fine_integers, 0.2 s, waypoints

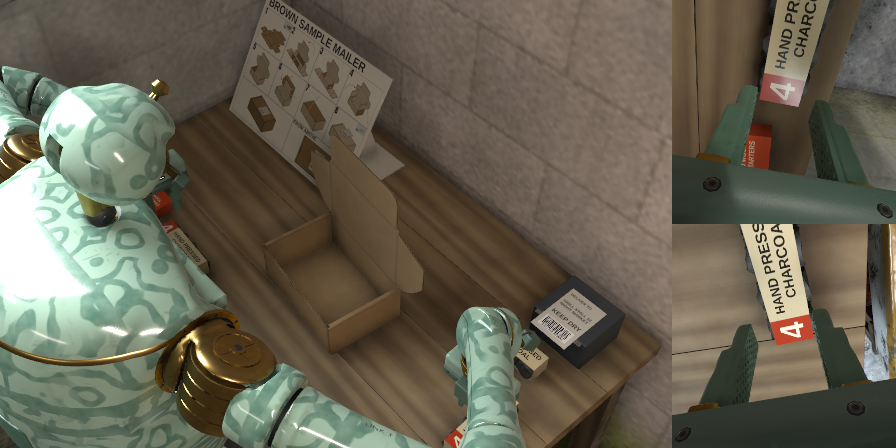R 415 -359 104, 0 0 -100, 1 -100 0, 42. L 295 358 102, 0 0 -100, -100 10 0, 40. Base. Camera -156 -729 1283, 42 52 -74, 75 -66 -4
41470,-35910,10434,31369,147,56,4176,29498,35768,10247,21072,-23280,-80,3986,0,0,0

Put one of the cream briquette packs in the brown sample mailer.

42099,-35908,9296,31366,143,59,7776,29451,35754,10281,21149,-23156,-136,3986,-2,-4,-4
